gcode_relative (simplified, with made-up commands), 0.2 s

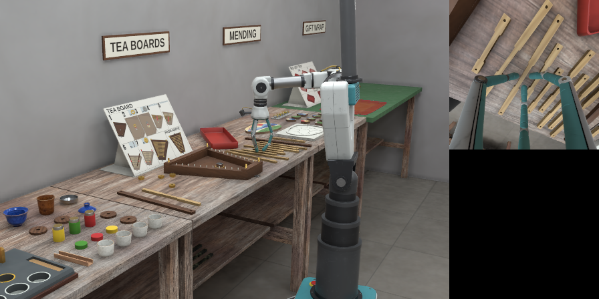R 441 -433 31, 0 0 -100, -19 -98 0, 26, tips 0 -20 200, 17 10 199, -17 10 199. Base. Camera -212 1920 687, 32 -91 -26, -94 -33 1

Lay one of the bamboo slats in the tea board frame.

G91 G1 X0.2 Y-0.1 Z-8.6 A0.0 B0.0 C0.0 S26.4
